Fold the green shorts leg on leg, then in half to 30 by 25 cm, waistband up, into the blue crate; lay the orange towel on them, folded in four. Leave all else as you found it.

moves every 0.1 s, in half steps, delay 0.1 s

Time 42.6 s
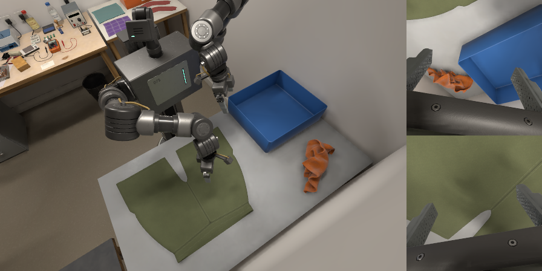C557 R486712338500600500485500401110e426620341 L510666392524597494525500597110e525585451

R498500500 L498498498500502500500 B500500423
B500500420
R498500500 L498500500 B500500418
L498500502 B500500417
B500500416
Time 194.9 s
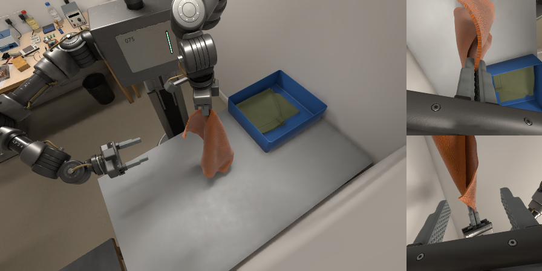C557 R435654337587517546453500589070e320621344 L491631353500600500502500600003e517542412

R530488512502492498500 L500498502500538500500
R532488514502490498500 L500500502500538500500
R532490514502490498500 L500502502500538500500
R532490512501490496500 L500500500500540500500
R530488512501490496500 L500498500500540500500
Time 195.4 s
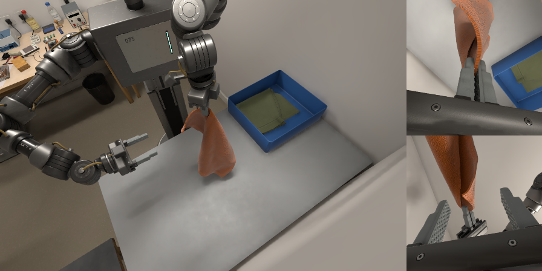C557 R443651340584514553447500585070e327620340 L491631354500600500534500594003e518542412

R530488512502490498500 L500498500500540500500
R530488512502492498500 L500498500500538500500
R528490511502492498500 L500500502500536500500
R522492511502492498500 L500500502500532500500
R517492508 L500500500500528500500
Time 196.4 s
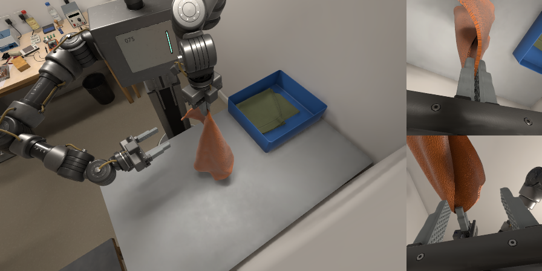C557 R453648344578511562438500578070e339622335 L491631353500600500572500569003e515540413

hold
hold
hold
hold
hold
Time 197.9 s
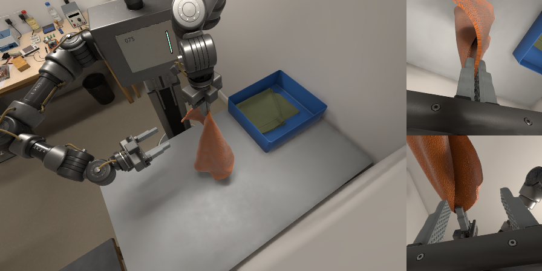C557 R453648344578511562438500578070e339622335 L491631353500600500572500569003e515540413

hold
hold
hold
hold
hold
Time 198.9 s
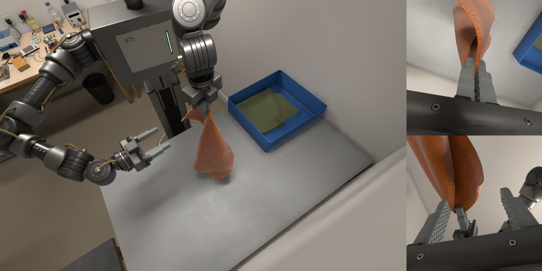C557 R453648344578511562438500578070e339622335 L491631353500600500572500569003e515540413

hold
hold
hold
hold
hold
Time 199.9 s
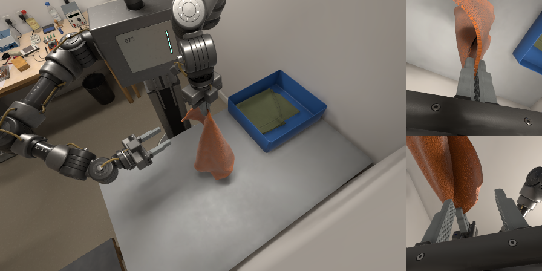C557 R455647345578511562438500578056e340622334 L491631353500600500572500569003e515540413

R527498525
R530498528
R532498530
R532498528
R532498530
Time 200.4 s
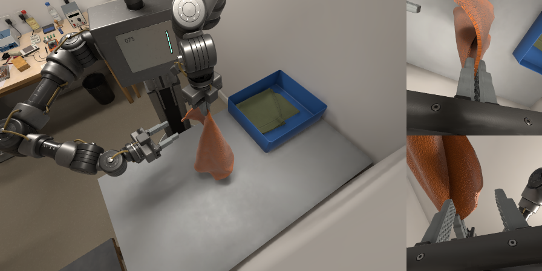C557 R462647351578511562438500578056e344623333 L491631353500600500572500569003e515540413

R530500528
R532500528e528502494
R532500526e528500494
R530500526e526502495
R527500525e526502495
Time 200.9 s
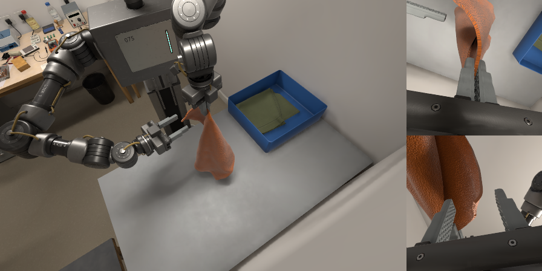C557 R469647358578511562438500578056e350624332 L491631353500600500572500569003e515540413

R523498519
R516498514
R511500511
hold
hold
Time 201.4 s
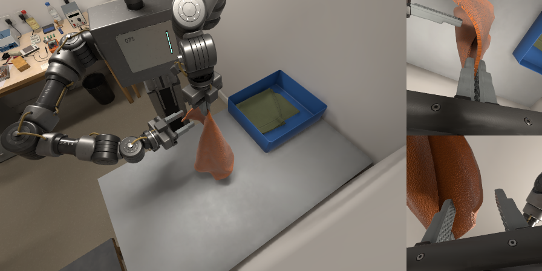C557 R474647362578511562438500578056e355625331 L491631353500600500572500569003e515540413

hold
hold
hold
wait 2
R500500500500500500474
hold
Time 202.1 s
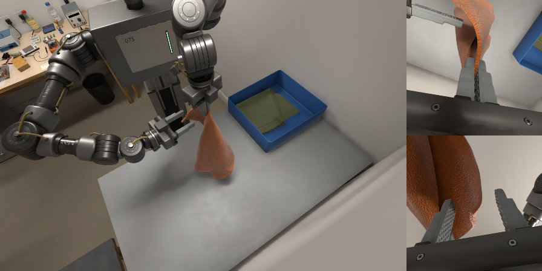C557 R474647362578511562438500578056e355625331 L491631353500600500572500569003e515540413

hold
hold
R500500502500500500484
hold
hold
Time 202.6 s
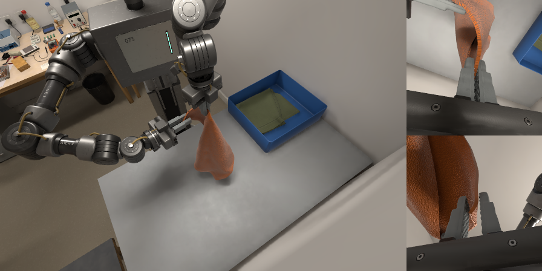C557 R474647362578511562438500578014e355625331 L491631353500600500572500569003e515540413

hold
R500498500500500500493
R500498500500500500493
hold
R500500500500500500495
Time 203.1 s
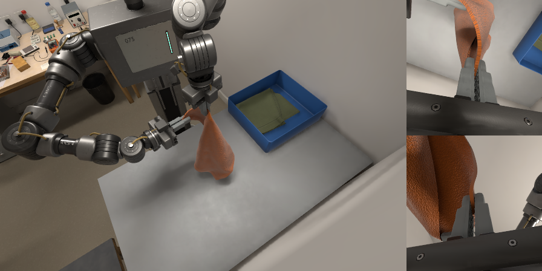C557 R474647362578511562438500578004e355625331 L491631353500600500572500569003e515540413

hold
hold
hold
hold
L498500500500500500517
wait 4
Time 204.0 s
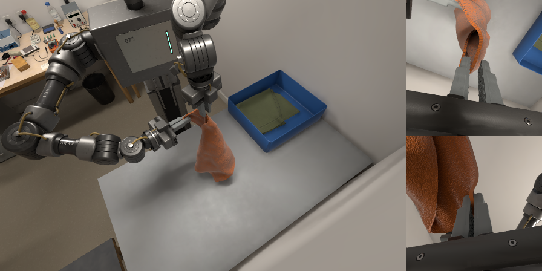C557 R474647362578511562438500578003e355625331 L490631353500600500572500569013e515540413

hold
L500500502500500500520
hold
hold
hold
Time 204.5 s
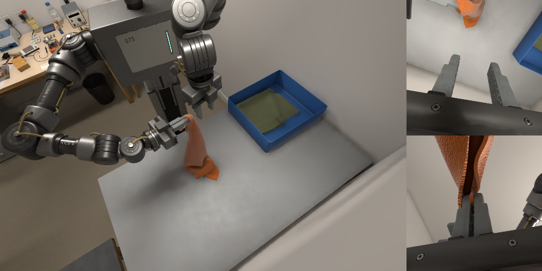C557 R474647362578511562438500578003e355625331 L490631354500600500572500569040e515540413

R498498500 L502498502500500502530
R496494499498500502500 L506496503501498504500
R493488495497500504500 L511494505501496506500
R493484493495502507500 L515492506501492508500
R491478491495502509500 L519490508502490512500
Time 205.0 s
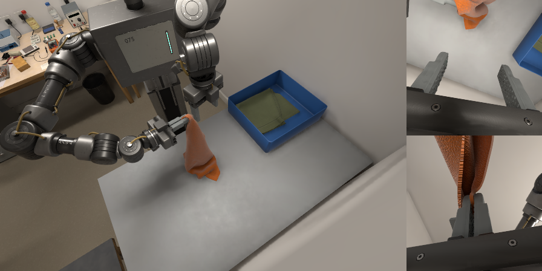C557 R474646362578512562438500578003e355623331 L491630354498600501572501570070e517540414

R487472490493504511500 L524488511502488514500
R484468486492504513500 L528486512504488518500
R482466486490504515500 L534484516505486520500
R482464484490504515500 L537486517505484522500
R484462482490504515500 L537492521505482522500
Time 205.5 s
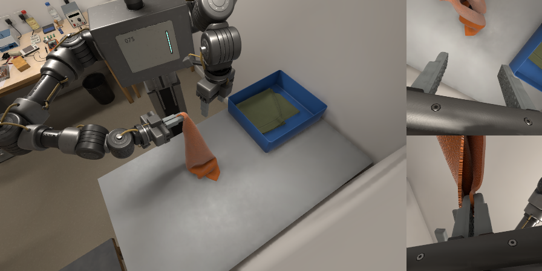C557 R470639359578524558440499580003e351613331 L497627356485599503563508577070e528542418

R484462484490504515500 L535502524505482522500
R484462484488504516500 L533508524505482522500
R484462482488504516500e491436511 L531514524505484522500e574540527
R486460482490504515500e495438511 L528518527505484520500e576548526
R485460480490504515500e498440512 L526524527505482522500e574550529
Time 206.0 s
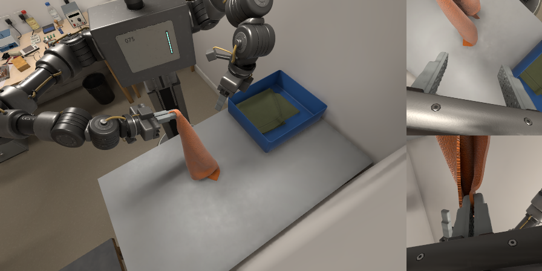C557 R466630354576539553443499582003e348599333 L506628362467594503549515586070e546549425

R487460479490504515500e500444512 L525526525505482522500e567548534
R489462479490504513500e504444514 L523528525505482522500e561548534
R491462481490504515500e508446515 L521528525505484522500e561554534
R493462481490504515500e510446515 L519528524505484522500e563564534
R493464481490504513500 L519530524505484522500e559568535
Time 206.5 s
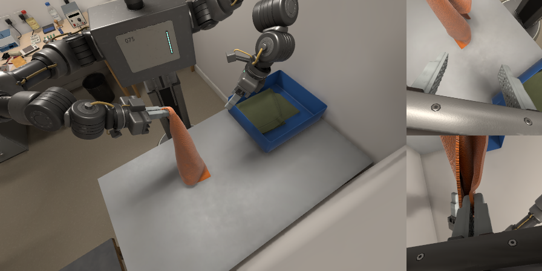C557 R463621349571552546446499584003e348585336 L512634368450587501533518593070e563561433

R494468483489504511500 L517532524505482522500e553564537
R494472485491504511500 L517534522505482522500e545560538
R497478490493504509500 L515534520505482520500
R497484492497502506500 L513536521505484522500
R497490494499502504500 L509536519505484522500
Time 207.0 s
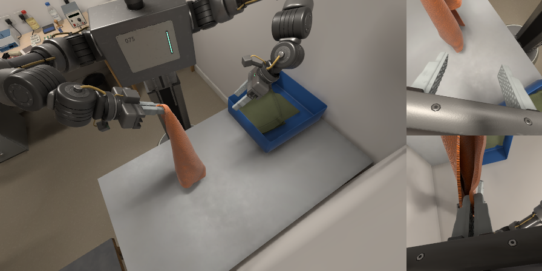C557 R461613345567563540449500586003e351575339 L517642373436576495515519597070e576576442

R497494494 L508538517505482522500
R500498498 L506538515505482522500
L506540513505482522500
L504540512505484522500
L502542512505482522500
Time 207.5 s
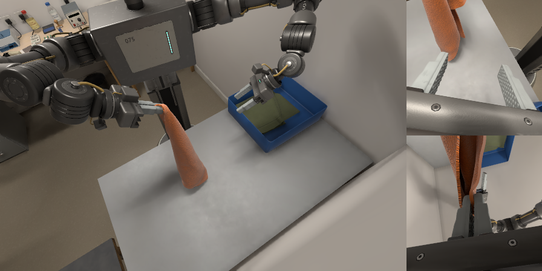C557 R461612344566564539449500586003e352573340 L519652377424564488498515599070e583591451

L499542510505482522500
L497542510503482520500
L497542508503484520500
L497540508505484522500
L497540506505484522500
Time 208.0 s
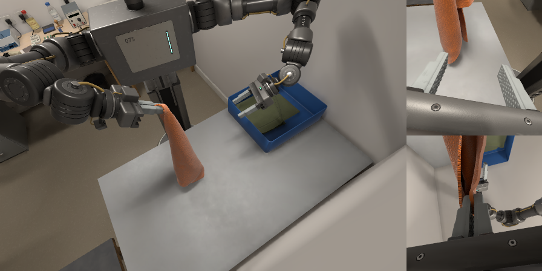C557 R461612344566564539449500586003e352573340 L519662380416550479481510598070e586603458

L497538504505484520500
L497532504502486516500
L497526504502488514500
L497522504504490512500
L499516504503492508500
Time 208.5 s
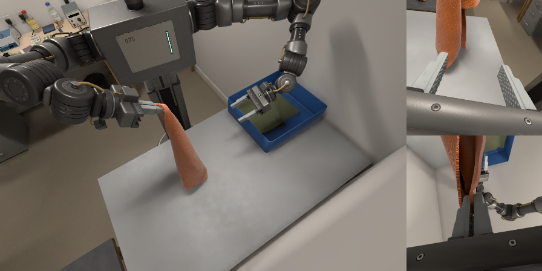C557 R461612344566564539449500586003e352573340 L518671381412537470468502595070e587613462

L498510502501496506500
L498504500
hold
hold
hold
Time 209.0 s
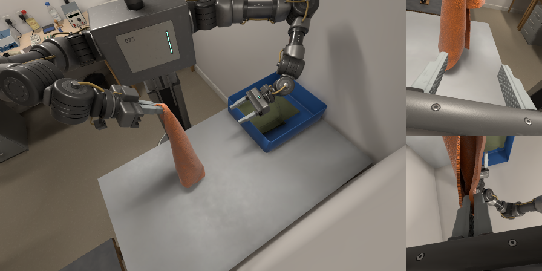C557 R461612344566564539449500586003e352573340 L518673381412534467465500594070e587615463

hold
hold
hold
L498500500
hold
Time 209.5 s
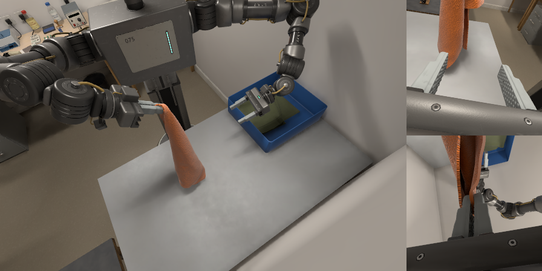C557 R461612344566564539449500586003e352573340 L518673381412534467465500594070e587615463

hold
hold
hold
hold
hold
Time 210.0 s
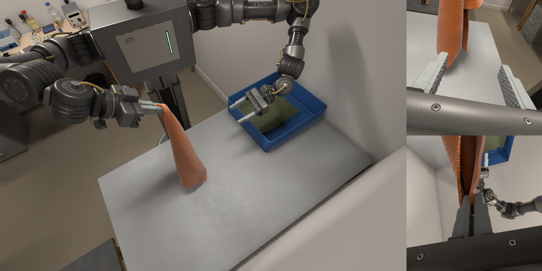C557 R461612344566564539449500586003e352573340 L517673381412534467465500594070e587615463

hold
hold
hold
hold
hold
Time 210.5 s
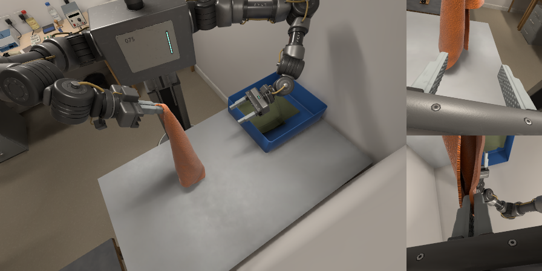C557 R461612344566564539449500586003e352573340 L517673381412534467465500594070e587615463

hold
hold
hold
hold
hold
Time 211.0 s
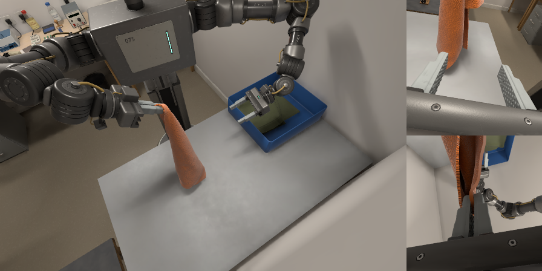C557 R461612344566564539449500586003e352573340 L517673381412534467465500594070e587615463

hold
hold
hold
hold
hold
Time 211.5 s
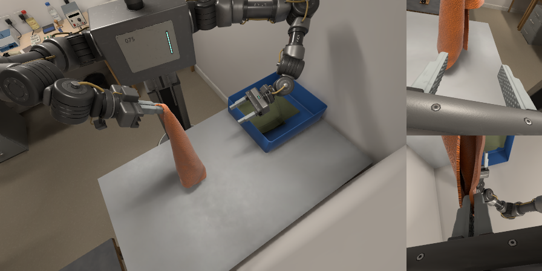C557 R461612344566564539449500586003e352573340 L517673381412534467465500594070e587615463

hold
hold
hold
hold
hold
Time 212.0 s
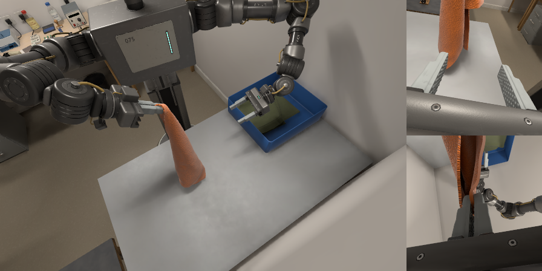C557 R461612344566564539449500586003e352573340 L517673381412534467465500594070e587615463

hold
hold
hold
R500498500498496502500
R500498500497492504500
R500498500495488507500
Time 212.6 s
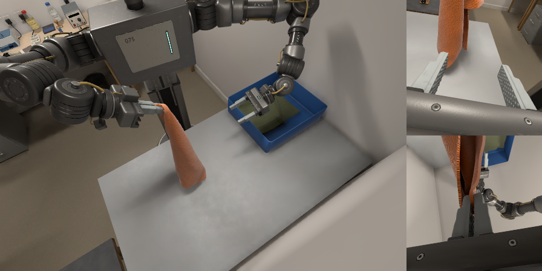C557 R461612344565565539449500586003e352573340 L517673381412534467465500594070e587615463

R500500502493484509500 L502500500
R500500502491478511500 L500500498500498502500
R498498500488474514500 L500500498
R498500500486470514500
R498498502484468514500 L502500498498500500500
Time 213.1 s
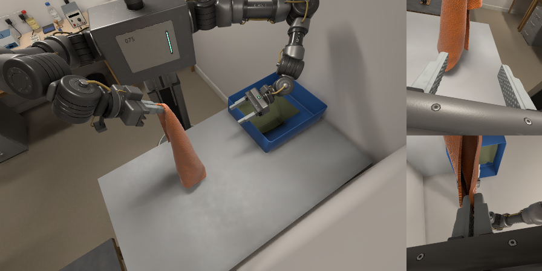C557 R461612344553572544436500577003e361566342 L517673381412533466464499593070e587615463

R500498502486466514500 L500500498498500502500
R500498500484466514500 L500500498
R498500500483466512500 L500500498498500502500
R498500502483466512500 L500500498498498502500
R498498502483466510500 L500500498498498502500
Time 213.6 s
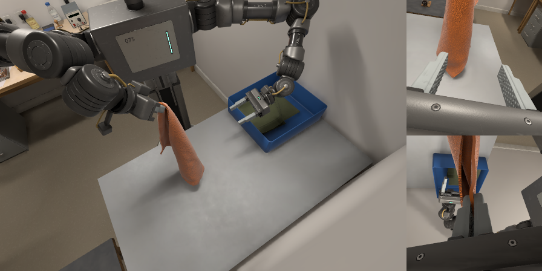C557 R461612344533582546419500558003e377553350 L517673380411532466464500593070e587616462

R498496500481466509500 L499500496
R498498500481468507500 L499500496498500502500
R496498501483468506500 L499500496499500504500
R496500501483466506500 L499502496499498504500
R498498500482464504500 L499502494499498504500
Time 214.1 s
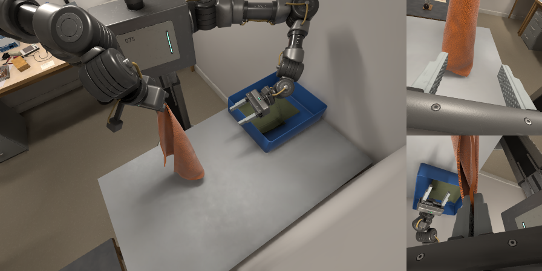C557 R460611345513591539405500531003e392545362 L518673380411529465463500593070e587617462

R498498502482466502500
R498498502482466502500 L499500496498500502500
R498500500482466500500 L499500496498498502500
R498500500484466500500 L497500496499498504500e499502492
R498498500484466498500 L499500496
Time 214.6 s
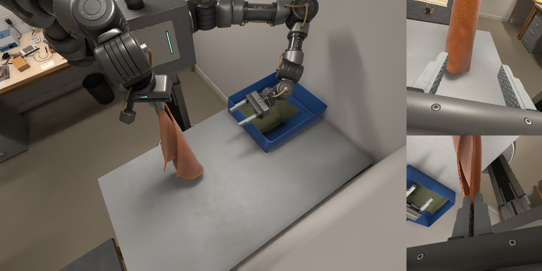C557 R460611345500596527400500502003e400539373 L518674378411526464462500593070e587618461

R498498500484466498500 L499500494498500502500
R498498500485466496500 L499500496498498502500
R498498500485466496500e503490520 L499502496499498504500
R498498500485466496500
R498498500485466496500e493490511 L499500496499500504500
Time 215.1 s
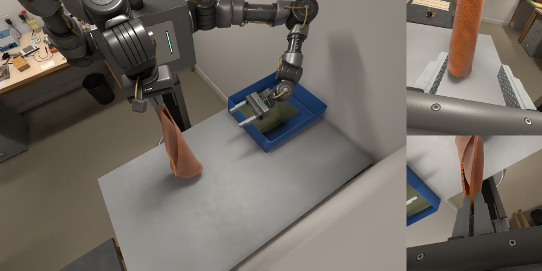C557 R460611345497599513404500473003e403535380 L517674377410523462461500592070e587619460

R498498500487466496500 L499500496
R498498500489468495500e484492504 L499502496498498502500
R498498500494480497500
R498500502498492498500
hold
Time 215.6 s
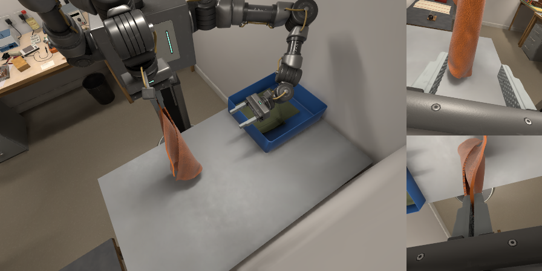C557 R459611345498600502414500450003e401533382 L518674376410521461460500592070e587620460

R500500500
hold
hold
hold
R498498500
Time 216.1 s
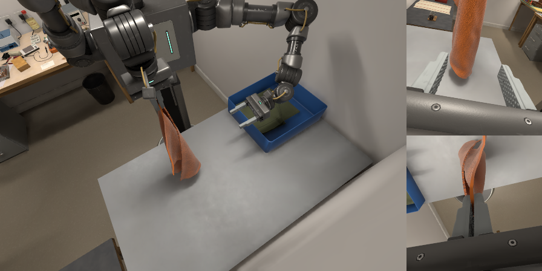C557 R459611345498600502414500449003e400533382 L518674376410521461460500592070e587620460

hold
R498498500
hold
hold
hold
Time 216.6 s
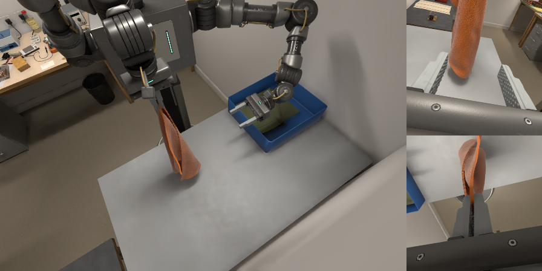C557 R459610345498600502414500449003e400533382 L518674376410521461460500592070e587620460

hold
hold
R498500500496486497500 L500500498498500502500
R498500500491474493500e479496497 L499500496
R498498502489466491500e472496489 L499500496499500504500
